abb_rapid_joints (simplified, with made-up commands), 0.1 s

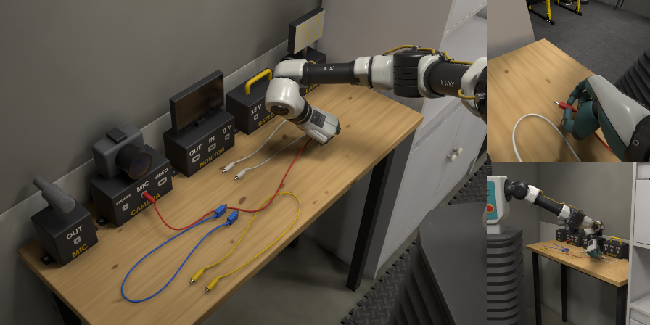R joints -2 61 60 -141 106 7, 173 -643 27, -11 -48 -87, -92 39 -9, 1, tips 18 34 106, 19 55 108, 7 44 63, -10 42 56, -22 41 51. Torso joints 450. Base. Camera 519 475 1018, -9 -72 -69, -99 12 1
MoveAbsJ [-2.2,61.4,60.3,-140.6,106.3,7.1], v10, fine, tool0;
g_MoveTo 0.8;
Set_thumb [17.7,33.9,106.1];
Set_index [18.9,55.0,108.1];
Set_middle [6.7,44.5,63.1];
Set_ring [-9.6,41.5,56.5];
Set_little [-21.8,41.4,51.1];
Set_torso [449.9];
Set_base [0.0,0.0,0.0];

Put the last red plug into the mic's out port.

MoveAbsJ [-5.2,65.7,69.7,-134.6,108.8,11.9], v400, fine, tool0;
g_MoveTo 0.0;
Set_thumb [17.7,36.4,103.6];
Set_index [21.0,46.5,102.6];
Set_middle [6.7,44.3,63.3];
Set_ring [-10.6,42.4,55.7];
Set_little [-21.5,41.3,51.0];
Set_base [0.0,-0.1,0.0];
